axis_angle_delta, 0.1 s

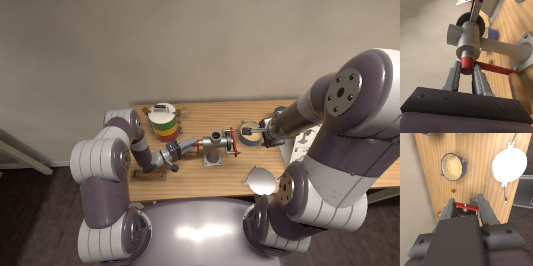R 370 -260 295, 40 -11 -91, -91 -16 -38, 48. L 432 11 169, 45 -89 -3, -7 0 -100, 28. Base. Head -3 56. Camera 13 8 861, 56 -3 -83, -5 -100 1

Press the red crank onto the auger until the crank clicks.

right position: 0.0 -0.4 -0.1; rotation: 0.99 -0.06 0.12 0.2
left position: 0.1 -0.9 0.0; rotation: -0.61 -0.05 -0.79 0.7; gripper: 0.0
base: 0.0 0.0 -0.1
